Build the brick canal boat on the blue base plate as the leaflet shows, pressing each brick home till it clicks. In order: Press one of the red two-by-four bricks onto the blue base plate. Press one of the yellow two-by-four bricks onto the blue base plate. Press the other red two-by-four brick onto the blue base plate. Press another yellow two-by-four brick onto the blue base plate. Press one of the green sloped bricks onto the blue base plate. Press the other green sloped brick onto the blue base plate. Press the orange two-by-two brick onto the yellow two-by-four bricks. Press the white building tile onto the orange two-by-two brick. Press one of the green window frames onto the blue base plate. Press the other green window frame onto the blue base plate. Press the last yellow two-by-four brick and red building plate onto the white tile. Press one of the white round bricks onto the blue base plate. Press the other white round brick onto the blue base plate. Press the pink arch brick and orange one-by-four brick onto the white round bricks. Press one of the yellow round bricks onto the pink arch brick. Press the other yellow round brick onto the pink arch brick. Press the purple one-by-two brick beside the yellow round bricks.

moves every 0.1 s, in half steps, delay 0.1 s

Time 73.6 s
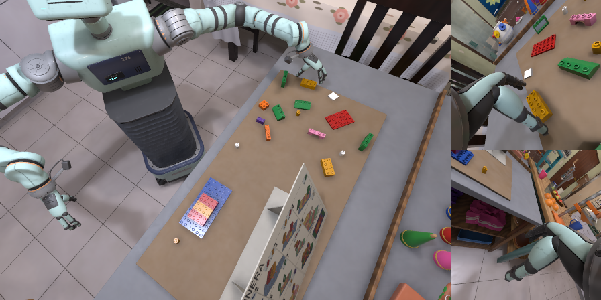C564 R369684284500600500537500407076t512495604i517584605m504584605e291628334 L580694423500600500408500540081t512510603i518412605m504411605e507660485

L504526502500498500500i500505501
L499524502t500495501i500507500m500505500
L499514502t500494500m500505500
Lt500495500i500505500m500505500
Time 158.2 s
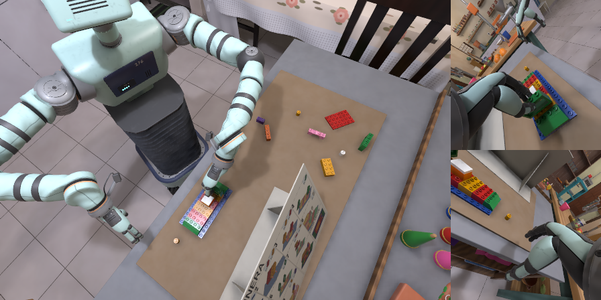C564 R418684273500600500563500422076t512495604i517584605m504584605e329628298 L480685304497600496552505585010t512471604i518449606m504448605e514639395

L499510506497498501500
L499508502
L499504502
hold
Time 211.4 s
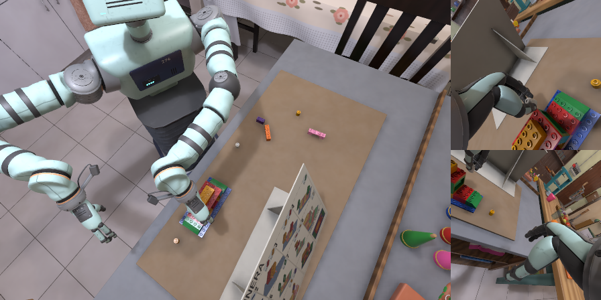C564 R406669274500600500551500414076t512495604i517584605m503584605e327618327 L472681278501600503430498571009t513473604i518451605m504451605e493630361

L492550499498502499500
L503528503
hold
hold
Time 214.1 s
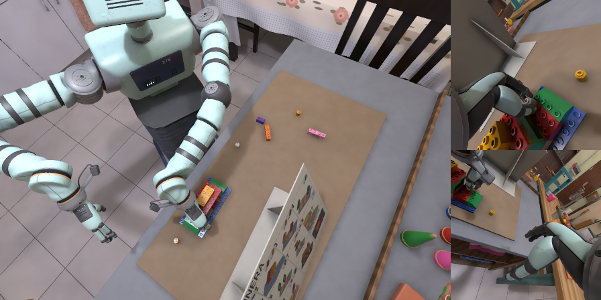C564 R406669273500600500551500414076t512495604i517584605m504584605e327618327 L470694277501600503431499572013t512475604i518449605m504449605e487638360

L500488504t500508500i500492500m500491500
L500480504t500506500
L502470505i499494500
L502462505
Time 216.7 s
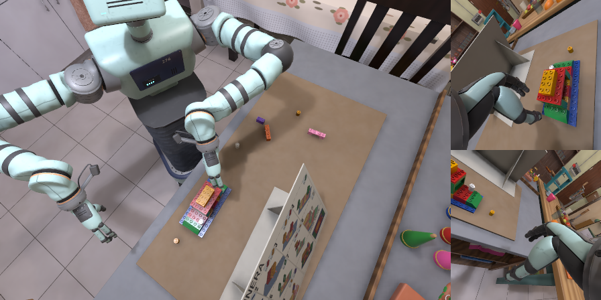C564 R406669274500600500551500414076t512495604i517584605m503584605e327618327 L485673313501600500473501596045t513490604i518432605m504431605e536623385

L542524597502532501500
L542528597502532501500
L541530595502532501500
L538536593502532501500
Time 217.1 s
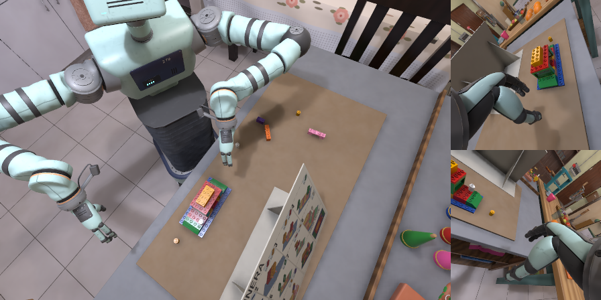C564 R406669274500600500551500414076t512495604i517584605m503584605e327618327 L493678331501600500493501600045t513490604i518432605m504431605e547627400

L536544588502530501500
L533550580502528501500
L522550554502518501500
L510544526502508501500
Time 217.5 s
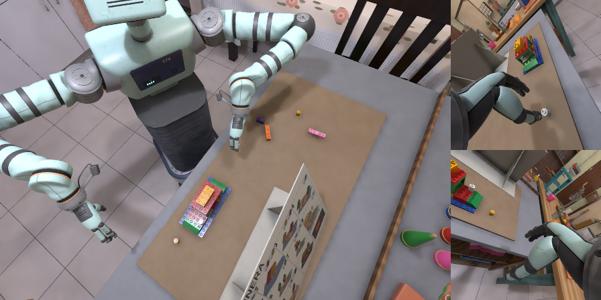C564 R406669274500600500551500414076t512495604i517584605m504584605e327618327 L501690349500600500516500599045t513490604i518432605m504431605e556633425

L502528510
hold
L499498502500500500500
L499496502
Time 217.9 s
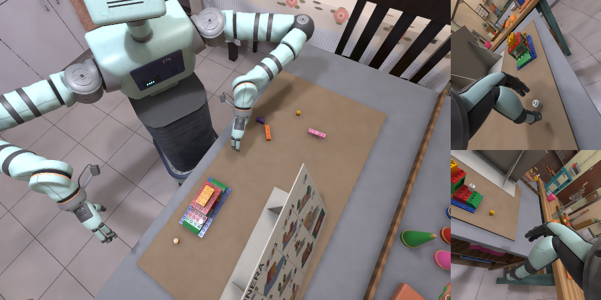C564 R406669274500600500551500414076t512495604i517584605m504584605e327618327 L501694350500600501517499599045t513490604i518432605m504431605e557635426

L499498502t500496500i500503500m500503500
L501510498t500494500i500505500m500505500
L502520496500502500500t500494500i500505500m500505500
L500526500t500495500i500505500m500505500
L499524502t500496500i500505500m500505500
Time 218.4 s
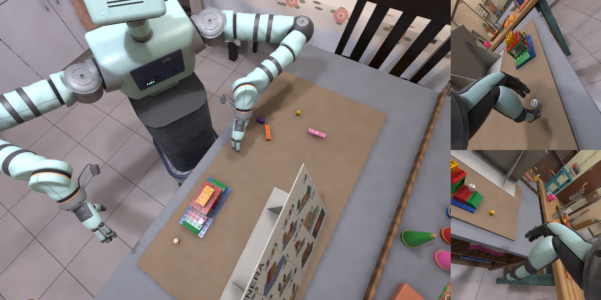C564 R406669274500600500551500414076t512495604i517584605m503584605e327618327 L501697350500600501518499598035t513484604i517437605m504436605e556638425

L501514503t500496500i500505500m500505500
Lt500496500i500505500m500505500
Lt500496500i500505500m500505500
Lt500496500i500505500m500505500
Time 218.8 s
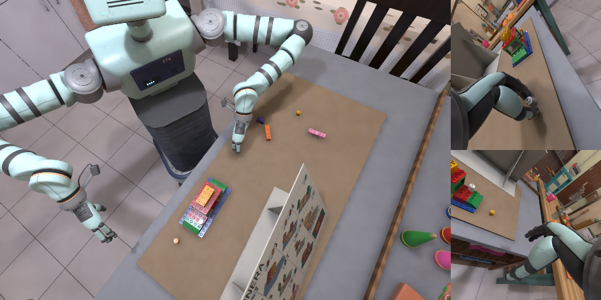C564 R406669274500600500551500414076t512495604i517584605m503584605e327618327 L501700350500600501518499598025t513480605i517443605m504442605e556640425

Lt500496500i500505500m500505500
Lt500496500i500505500m500505500
Lt500496500i500506500m500505500
Lt500495500i500506500m500505500
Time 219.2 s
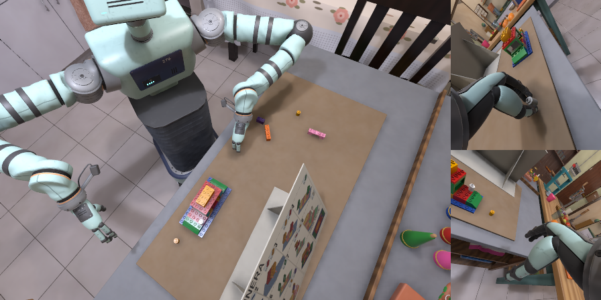C564 R406669274500600500551500414076t512495604i517584605m503584605e327618327 L501700350500600501518499598014t513476605i517449606m504448605e556640425

Lt499500500i500501500m500505500
L499496502m500505500
L499494502m500505500
L499490502t500495499i500504499m500500499
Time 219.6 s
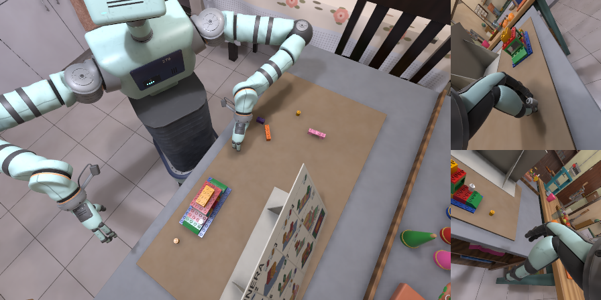C564 R406669274500600500551500414076t512495604i517584605m504584605e327618327 L501700350500600501518499598011t513476605i518450606m504454606e556639425

L499480502t501490498i500507498m500501499
L499472502t501491498i500506499m500500499
L499464502t501491498i500506498m500502499
L499462502t501490497
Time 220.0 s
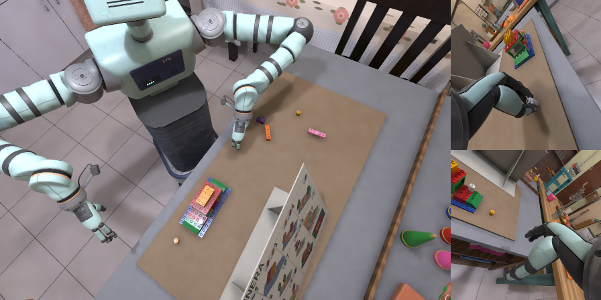C564 R406669274500600500551500414076t512495604i517584605m504584605e327618327 L501696350500600500518500598009t513474605i518451606m503453605e557636425

L499476502i499507497m500503498
L499490502
L501496503
Lm500502499
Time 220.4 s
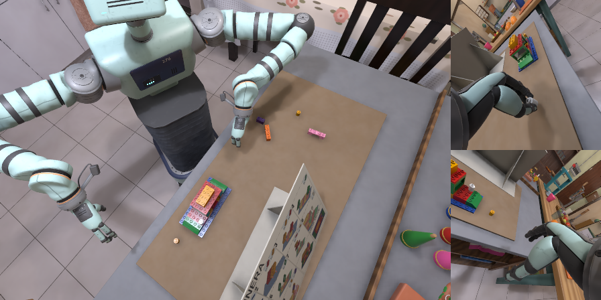C564 R406669274500600500551500414076t512495604i517584605m504584605e327618327 L501692350500600501518499598008t513474605i518451606m503454605e557634425

hold
hold
L497498501
L498498499
hold
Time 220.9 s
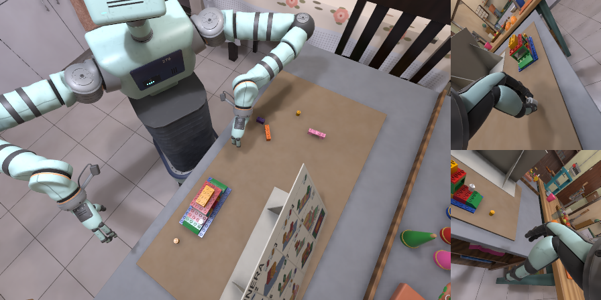C564 R406669274500600500551500414076t512495604i517584605m503584605e327618327 L501692349500600501518499598008t513474604i518451606m503454605e556634425

hold
hold
Li500508498
hold
Li499508497
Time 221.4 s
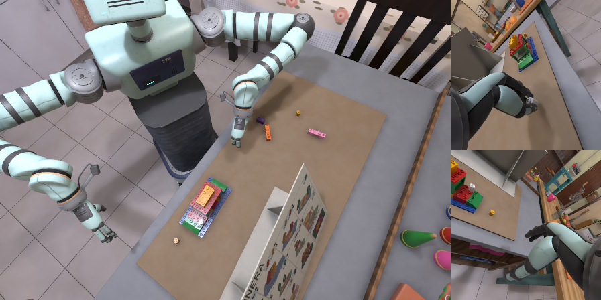C564 R406669274500600500551500414076t512495604i517584605m503584605e327618327 L501692349500600501518499598008t513474604i518451606m503454605e556634425

hold
hold
Li500506498
hold
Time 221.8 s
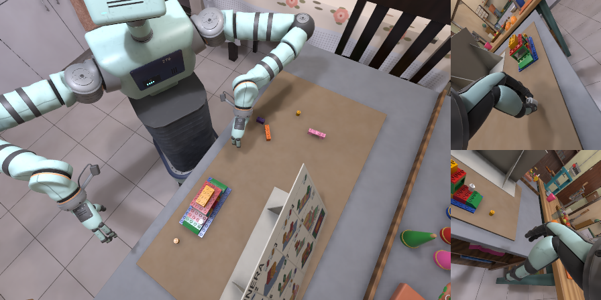C564 R406669274500600500551500414076t512495604i517584605m504584605e327618327 L501692349500600501518499598008t513474604i518451606m503454605e556634425

hold
hold
L481488489497494501500
L458478475497486501500
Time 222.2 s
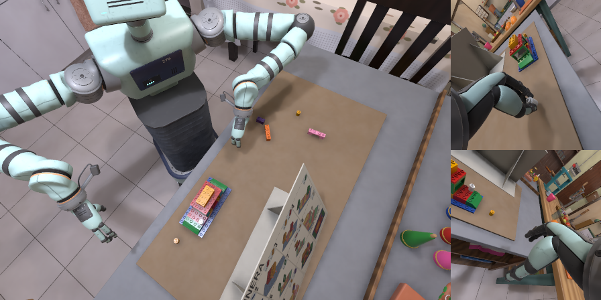C564 R406669274500600500551500414076t512495604i517584605m504584605e327618327 L500691348500600500516500599008t513473604i518451606m503454605e556635423

L443474455500482500500
L433474438500480500500
L431472428499478502500e450492384
L435472424497478501500e443486392
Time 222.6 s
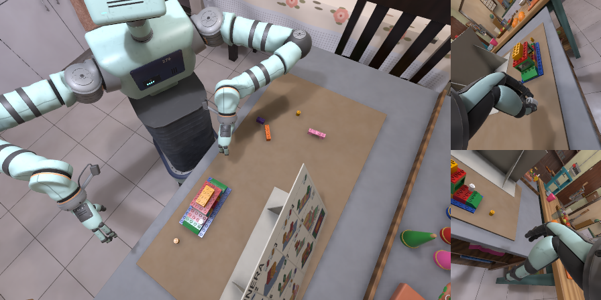C564 R406669273500600500551500414076t512495604i517584605m504584605e327618326 L486686335499600500501500600008t513473604i518451606m503454605e549634401

L441472421497478501500
L443474420497478501500
L447476418497478501500
L450476415497476501500
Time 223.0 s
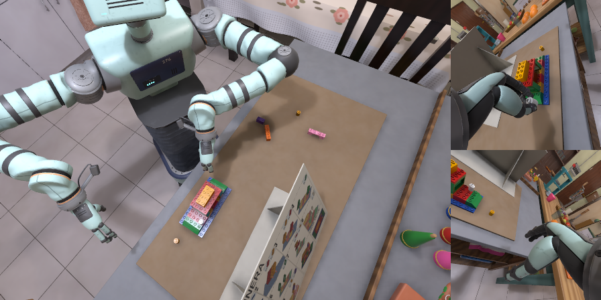C564 R406669274500600500551500414076t512495604i517584605m503584605e327618327 L473681317499600499484500599008t513473604i518451606m503454605e533631381

L455476413497476501500
L458480412497478501500
L461486409497478501500
L468496409496476500500
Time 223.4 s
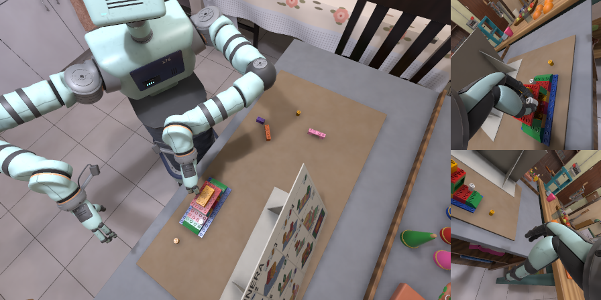C564 R406669274500600500551500414076t512495604i517584605m504584605e327618327 L464677300499600499469500595008t513473604i518451606m503454605e519629370

L480524421495476502500
L491550441495478502500
L500558470496486500500
L504550491
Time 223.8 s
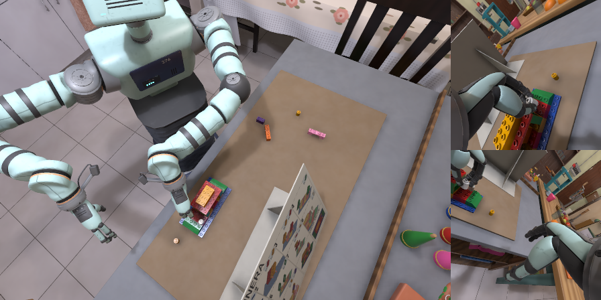C564 R406669273500600500551500414076t512495604i517584605m504584605e327618327 L459686283498600497453502588008t513473604i518451606m503454605e499635362

L504530500498498499500
hold
hold
hold
hold
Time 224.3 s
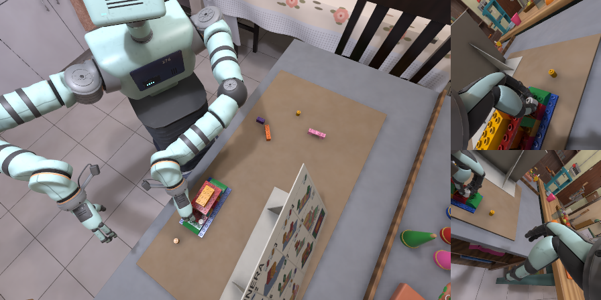C564 R406669274500600500551500414076t512495604i517584605m503584605e327618327 L460690283499600497452502588008t513473604i518451606m503454605e499638362

hold
L504496506
hold
hold
hold
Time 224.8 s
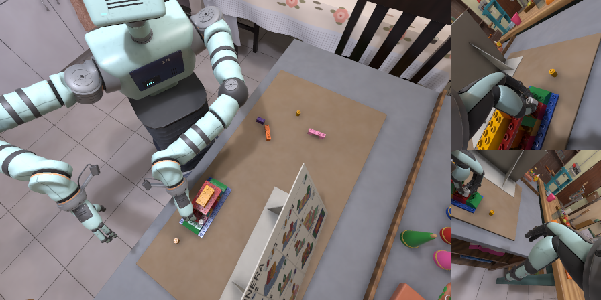C564 R406669274500600500551500414076t512495604i517584605m503584605e327618327 L460690283499600497452502588008t513473604i518451606m503454605e499638362

L501502503499500502500
L501508503497500501500
L500510504497500501500
L500508504
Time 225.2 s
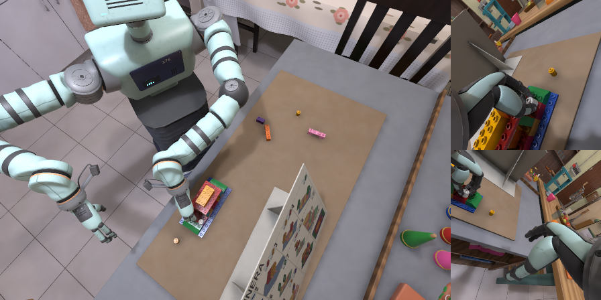C564 R406669274500600500551500414076t512495604i517584605m504584605e327618327 L460692283498600496452503588008t513473604i518451606m503454605e500639362

hold
hold
L501498503
hold
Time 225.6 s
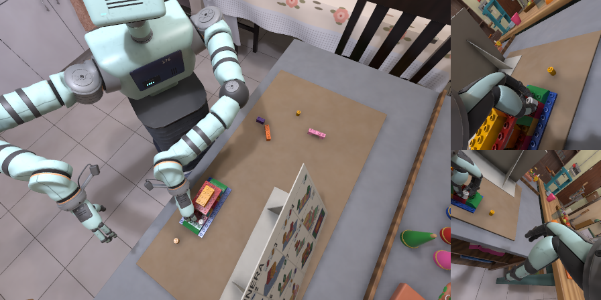C564 R406669274500600500551500414076t512495604i517584605m503584605e327618327 L460693283498600496452503588008t513473604i518451606m503454605e500640362

hold
L501500503
L501504503
L501504503
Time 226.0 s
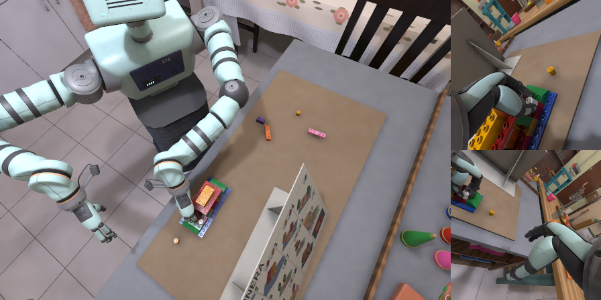C564 R406669274500600500551500414076t512495604i517584605m503584605e327618327 L460694283498600496452503588008t513473604i518451606m503454605e500640362

L501504503
hold
L501502503
hold
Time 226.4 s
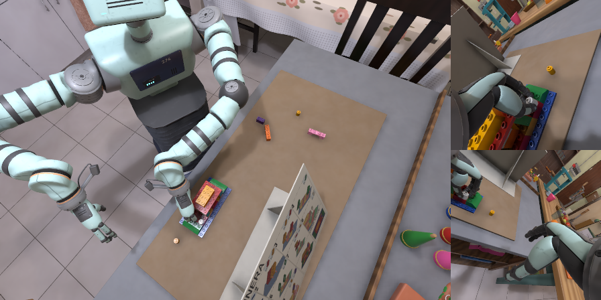C564 R406669274500600500551500414076t512495604i517584605m503584605e327618326 L460694283498600495452503588008t513473604i518451606m503454605e500640362

hold
L501500503t501493498i499505498
L501498503t500498500i500502500m500501500
L501496503t500501500i500499500m500499500
Lt500501500i500499500m500498500
Lt500502500i500498500m500498500
L501496503t500502500i500497500m500497500
L501488503t500505500i500493500m500493500
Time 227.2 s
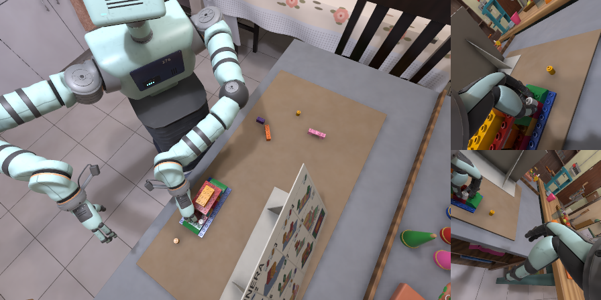C564 R406669274500600500551500414076t512495604i517584605m504584605e327618327 L460694283498600496452503588013t512476605i519449606m503452605e500640362

L500478504t500507500i500491500m500489501
L500464504t501505500
L498456504t501502500i499497499m500494500
L499468502e496482500
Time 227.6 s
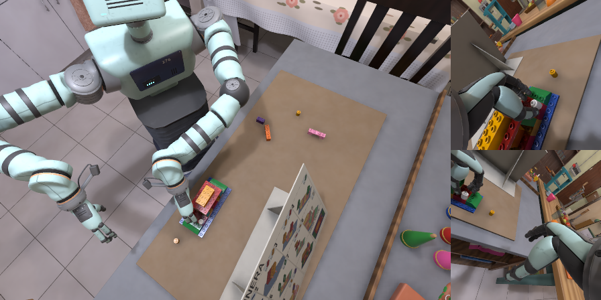C564 R406669274500600500551500414076t512495604i517584605m504584605e327618327 L460688283498600495452503588028t513482605i518440606m503441605e500637362

L501488503e496492500
Le497500501
hold
L503492503t500502500i500497500m500497500
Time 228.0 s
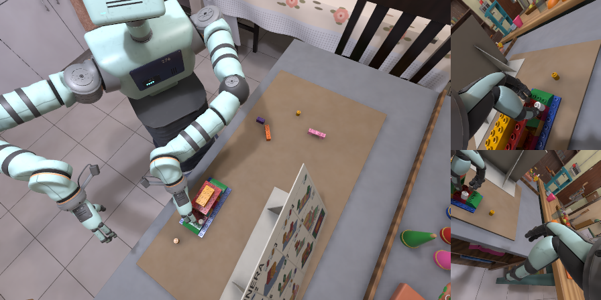C564 R406669274500600500551500414076t512495604i517584605m503584605e327618327 L460686283498600496452503588029t513482605i518441605m503440605e500635362

L509472510t500508500i500492500m500492500
L518450519499502502500i500492500
L539442537500508500500
L563444552502514501500
